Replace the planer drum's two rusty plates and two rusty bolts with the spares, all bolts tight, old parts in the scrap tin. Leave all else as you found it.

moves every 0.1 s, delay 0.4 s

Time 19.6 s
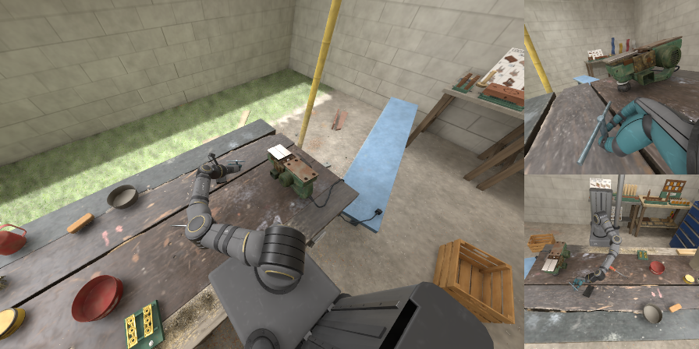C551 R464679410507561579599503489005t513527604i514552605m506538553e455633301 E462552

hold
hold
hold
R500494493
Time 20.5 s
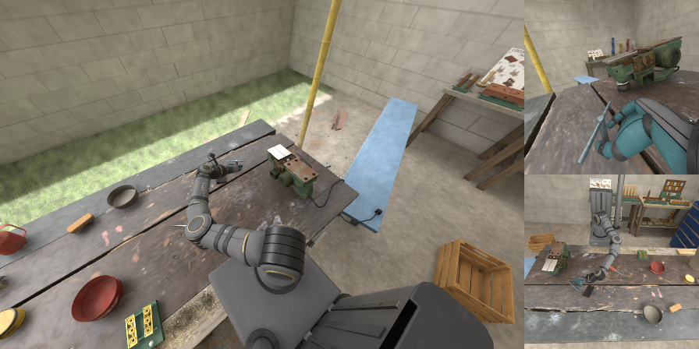C551 R464678410507561579599503489014t513520604i513559605m506536562e455633301 E462552

hold
hold
hold
hold
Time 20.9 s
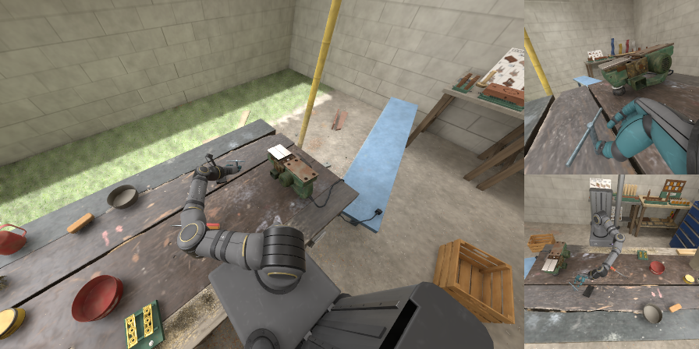C551 R464674404507561579599503489014t513520604i513559605m506536562e452631294 E462552

Rt500496501i500505501m499500504
Rt500487502i501514502m499503518
Rt500477501i504524501m498521536
Rt500474499i504523499m499542540
Rt500480497i505518497m500550526
Ri504509497m502533509
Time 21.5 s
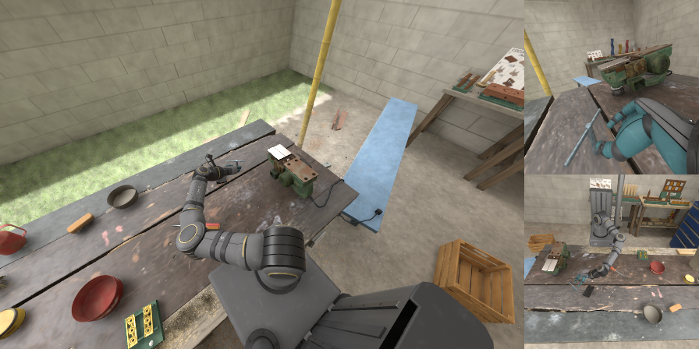C551 R464674404507561579599503489015t513520604i513559605m506536562e452630293 E462552

Ri503504499m502519500
Rm501508499
R501498500t500506501i501498500m500498499
R501488500t500513502i500492501m500489500
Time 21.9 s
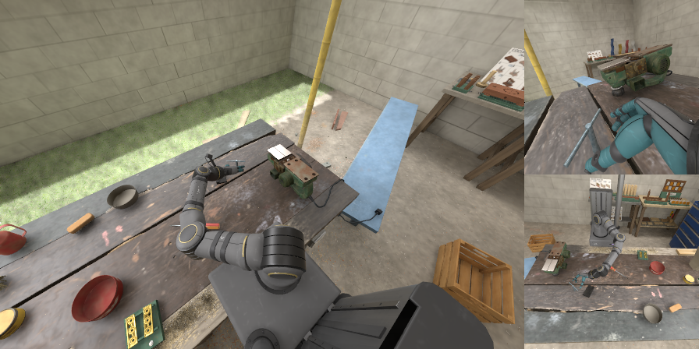C551 R464674404507561579599503489070t513495605i517585606m504570605e452630293 E462552

R500477500t500516501i500487500m500488500
R500468501499499500500t500514500i500488500m500487500
R501465503498497500500t500511500i500489500m500488500
R502472504493489498500t500511500i500488500m500488500
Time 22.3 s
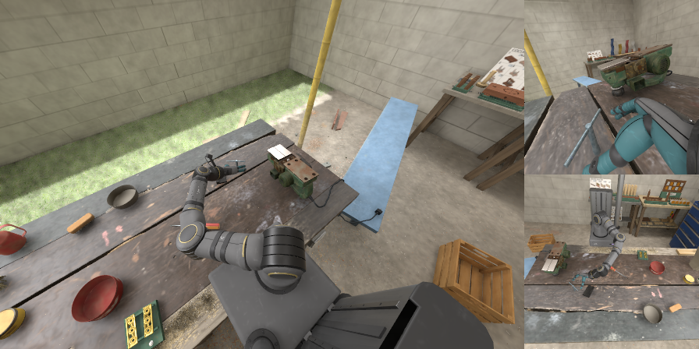C551 R464674404507561579599503489080t513491603i520588605m505588605e452630293 E462552

R503482505488479496500t500514500i500488500m500488500
R504492507483469494500i500488500m500488500
R504497508480462493500t500501500i500499500m500499500
R505500509478459492500t500505499i500497499m500497499
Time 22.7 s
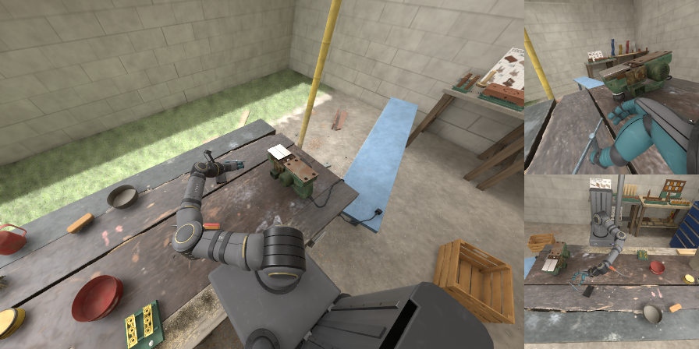C551 R464666404506561579599503490052t513508604i520573605m505572605e450626292 E462552

R504502510477457492500t500502500i500496500m500497500
R504503510478457490500i500497500m500497500
R502502511479456489500t501505499i500496500m500496500
R501501511482456485500t500501500i500498500m500499500
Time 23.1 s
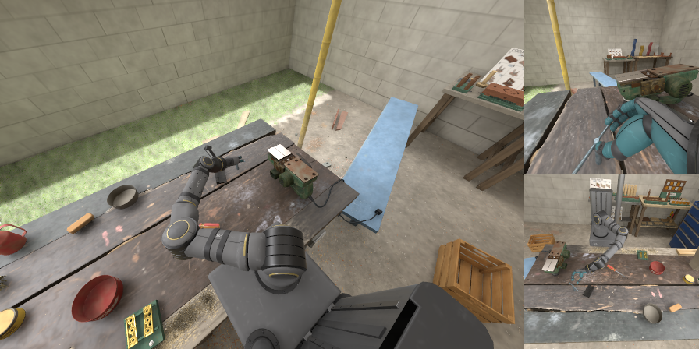C551 R464662405490572568599499516027t513520605i520561605m505559605e448615291 E462552

R500500511485456482500t500503499m500498499
R499500511488456480500t500498500m500500501
R498500511490456479500
R498501510490457479500t500498501m500500501
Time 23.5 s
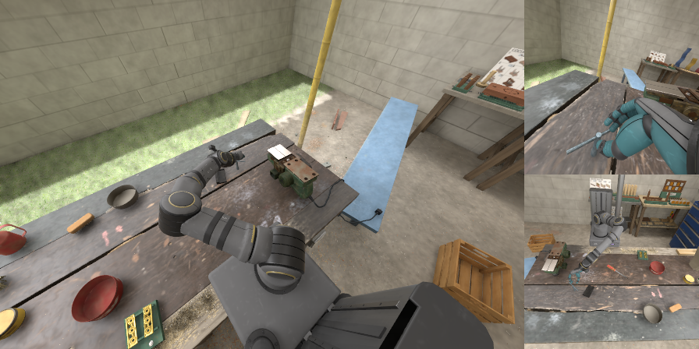C551 R464664407474588540582498557023t513522604i520558605m505558605e453592300 E462552

R499501509491459479500
R499501508492465482500
R499501507494472486500
R500500505496482492500
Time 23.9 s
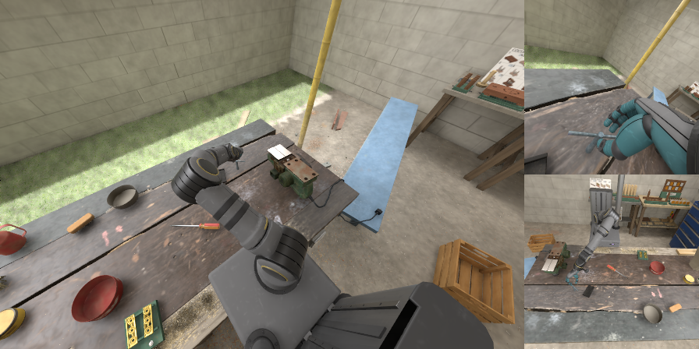C551 R464665409480597516548496588021t513523604i520557605m505557606e464579312 E462552

hold
R500500501
hold
hold
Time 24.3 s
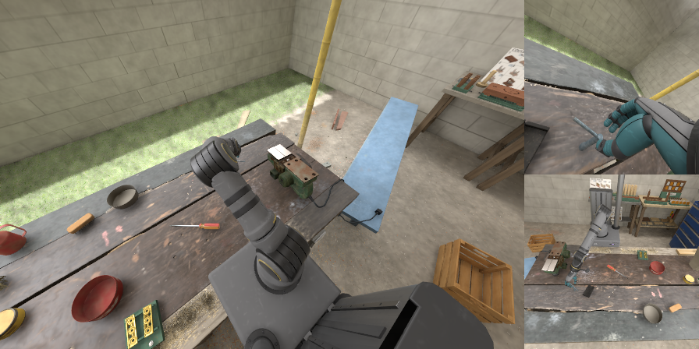C551 R464666411496600502511498599022t513522605i520557605m505556606e473575320 E462552

hold
hold
hold
hold
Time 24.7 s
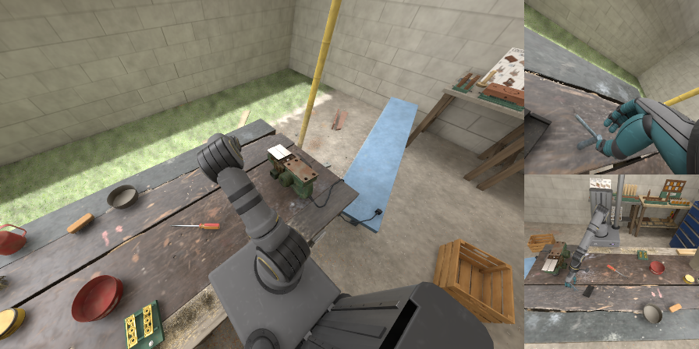C551 R464666412500600500502500600022t513522605i520557605m505556606e476574322 E462552

R501511499500501500500
R502522498
R501532498
R501536499500501500500
R500535500
R500532500
R500522500
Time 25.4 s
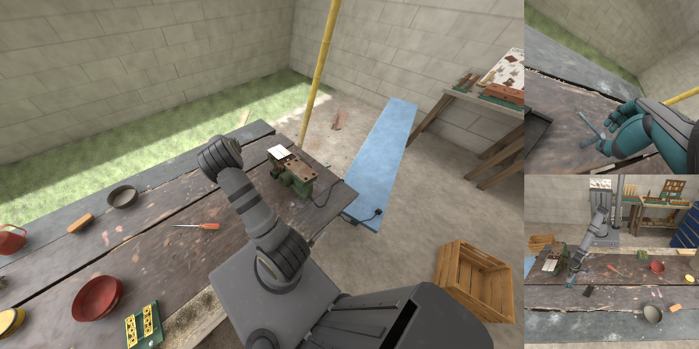C551 R465670412500600500503500600022t513522605i520557605m505556606e475576322 E462552

R501513500
hold
Rt500504500i500497500m500496500
Rt500506500i500495500m500494500
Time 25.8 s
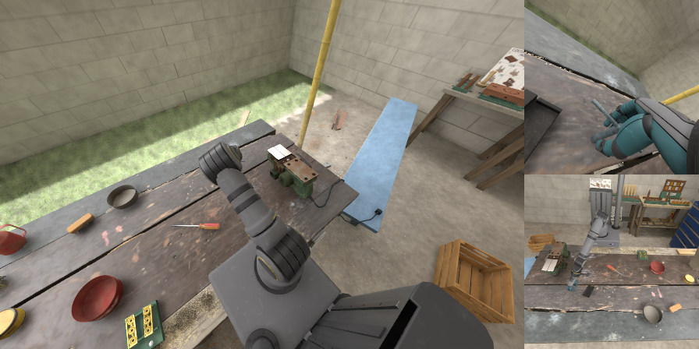C551 R465680411500600500503500600022t513522605i520557605m505556606e474582325 E462552

hold
Rt500506500i500495500m500494500
Rt500505500i500495500m500494500
Rt500505500i500495500m500494500
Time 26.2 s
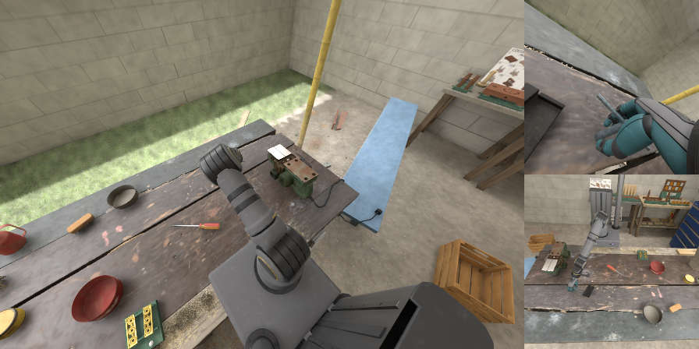C551 R465682411500600500504500600019t513523605i520555605m505555606e474584326 E462552

Rt500506500i500495500m500494499
Rt500503499i500499500m500498499
Rt500507497i499498498m500496497
Rt501511495i499496497m500495496
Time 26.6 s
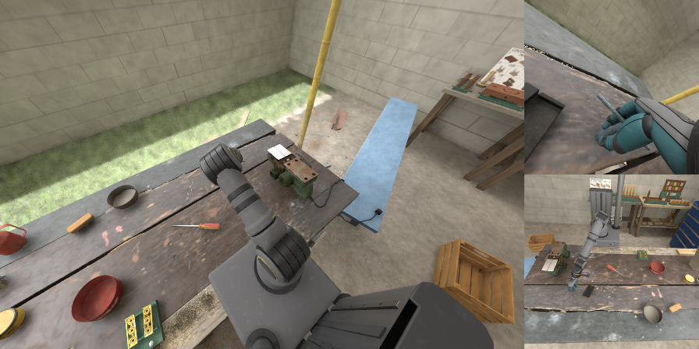C551 R465682411500600500503500600006t513529605i520550606m505548606e474584326 E462552

Rt501512496i499495498m499494497
hold
hold
R501487500t500509497i498492497
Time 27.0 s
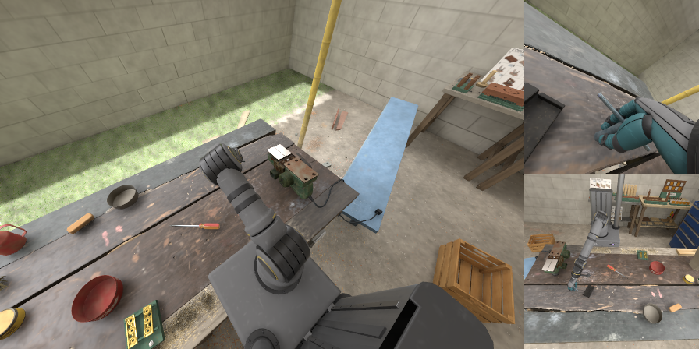C551 R465682411500600500503500600004t513530605i520549605m505546606e474584326 E462552

R504475499500501500500t500505498i498492497m501501500
R514462497499505500500
R526455494497510500500m501502501
R541449491494516501500t501507498
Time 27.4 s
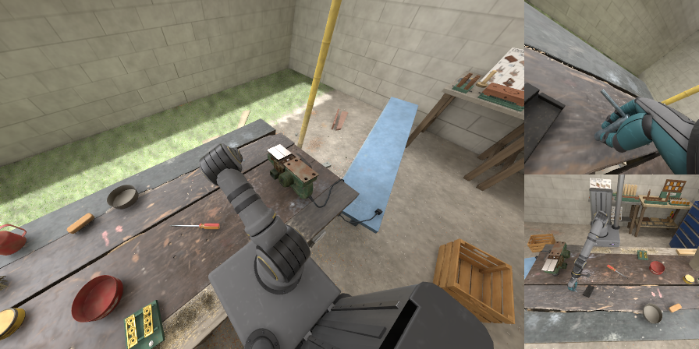C551 R465682411500600500503500600000t513534604i521550606m504542604e474584326 E462552

R552444489493520501500t501508497i498491497m500501501
R562441486492524502500t501509497
R566441485491526502500
R569442484491528503500i498490497
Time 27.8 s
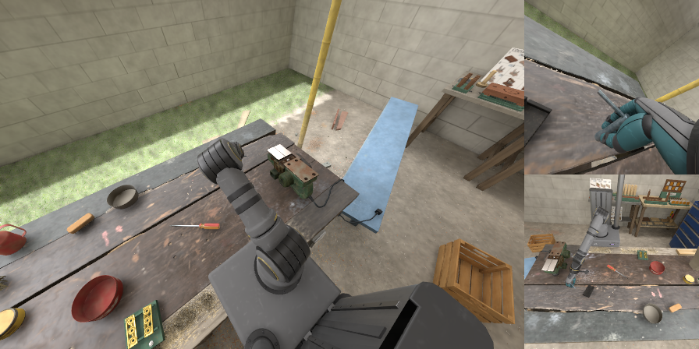C551 R469672410500600499509501600001t513533604i520550606m505543604e475578323 E462552

R571444483491529504500
R576452482491532505500
R581463481491534506500
R583475480491536506500
